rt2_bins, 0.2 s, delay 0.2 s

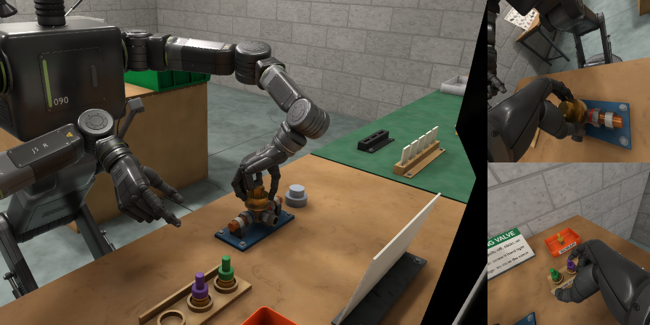R 498 -49 161, 54 54 -65, 71 -71 0, 45, tips 15 6 124, 15 88 126, 6 44 74, -10 41 66, -21 39 60. L 487 203 91, 1 -1 -100, 81 59 0, 46, tips 15 -14 124, 24 -75 125, 6 -76 126, -10 -43 56, -22 -42 51. Base. Camera 1042 -486 563, -60 69 -40, 75 66 2

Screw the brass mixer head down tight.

0 128 128 128 128 128 128 137 128 128 128 128 128 128 128 128 128 128 128 128 128 128 128 128 127 128 127 128 103 172 128 128 128 128 128 128 128 128 128 128 128 128 128 128 128 128 128 128
